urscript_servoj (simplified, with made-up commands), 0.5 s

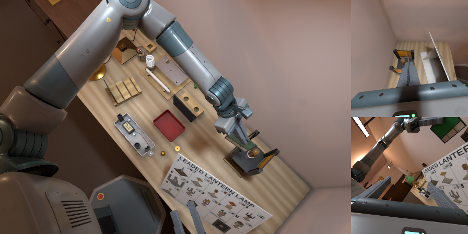R joints -15 17 3 121 -74 76 -15, 366 -84 1093, 13 99 4, 51 -3 -86, 128. L joints 103 31 -122 102 -89 23 8, 675 24 1147, 29 -57 -77, -89 -45 0, 4. Torso joints 912. Base. Camera 334 -28 1927, 19 29 -94, 89 -46 3
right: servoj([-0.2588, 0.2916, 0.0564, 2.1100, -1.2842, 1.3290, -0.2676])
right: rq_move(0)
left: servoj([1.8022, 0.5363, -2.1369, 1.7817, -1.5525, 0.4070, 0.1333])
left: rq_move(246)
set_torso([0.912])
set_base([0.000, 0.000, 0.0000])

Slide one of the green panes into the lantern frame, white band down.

right: servoj([-0.2606, 0.2914, 0.0567, 2.1108, -1.2839, 1.3294, -0.2693])
left: servoj([1.6546, 0.4742, -1.9380, 1.5891, -1.2339, 0.5651, -0.3935])
left: rq_move(254)
set_base([0.000, 0.000, -0.0002])
